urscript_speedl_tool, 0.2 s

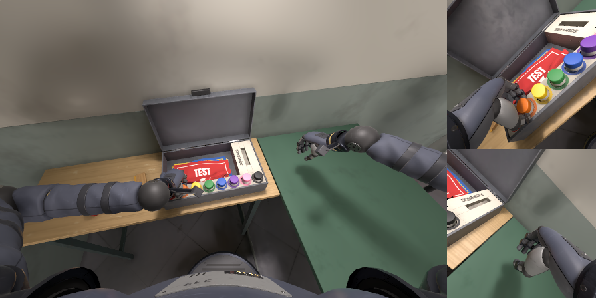R 318 528 386, 0 100 0, -36 0 93, 20, tips 15 29 124, 21 65 125, 4 64 125, -13 65 121, -28 66 109. L -157 583 265, 0 100 0, 2 0 -100, 27, tips 14 -23 124, 24 -67 126, 6 -65 125, -10 -43 56, -22 -42 51. Base. Head 0 52. Camera 676, 0 79 62, 100 0 0

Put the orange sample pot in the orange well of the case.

speedl(in_tool([0.000, 0.000, 0.000, 0.00, 0.00, 0.00]), a=5) # right
rq_move(200) # right
set_thumb([0.000, 0.000, 0.000]) # right
set_index([0.000, 0.000, 0.000]) # right
set_middle([0.000, 0.000, 0.000]) # right
set_ring([0.000, 0.000, 0.000]) # right
set_little([0.000, 0.000, 0.000]) # right
speedl(in_tool([0.000, 0.000, 0.000, 0.00, 0.00, 0.00]), a=5) # left
rq_move(221) # left
set_thumb([0.000, 0.033, 0.002]) # left
set_index([0.001, -0.016, 0.003]) # left
set_middle([0.001, -0.005, 0.001]) # left
set_ring([0.000, 0.000, 0.000]) # left
set_little([0.000, 0.000, 0.000]) # left
set_base([0.000, 0.000, 0.00])
set_head([0.00, 0.00])
